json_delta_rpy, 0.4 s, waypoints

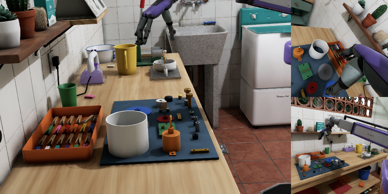R 733 -123 307, 0 0 -100, 100 0 0, 93, tips 15 -10 122, 21 103 119, 4 105 123, -13 105 119, -28 101 98. Base. Camera 1371 894 513, -47 -82 -32, -86 51 -6

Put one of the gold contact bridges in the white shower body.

{"arm": {"position": {"x": -0.1, "y": 0.3, "z": 0.1}, "rotation": {"roll": 0.0, "pitch": -0.1, "yaw": 0.0}, "grip": 0.71, "thumb": {"thumb_x": 0.0, "thumb_y": 0.1, "thumb_z": 0.0}, "index": {"index_x": -4.7, "index_y": 0.0, "index_z": 0.0}, "middle": {"middle_x": 2.2, "middle_y": -67.1, "middle_z": -33.0}, "ring": {"ring_x": 2.6, "ring_y": -69.8, "ring_z": -29.5}, "little": {"little_x": 8.0, "little_y": -61.7, "little_z": -12.5}}, "base": {"forward": 0.0, "left": 0.4, "turn_left": 0.0}}
